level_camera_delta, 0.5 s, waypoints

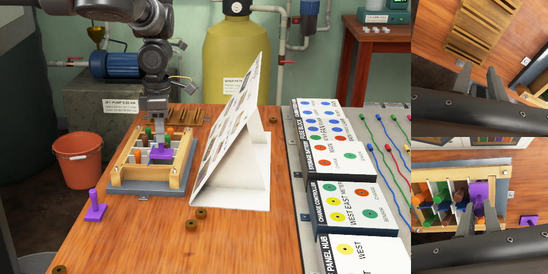R -121 493 977, -1 100 0, 8 0 -100, 16. L -156 503 1340, 0 100 0, 19 0 -98, 27. Base. Camera 624, -1 45 89, 100 2 0

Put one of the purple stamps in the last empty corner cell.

R500539500500500500490 L500500500 B500500500
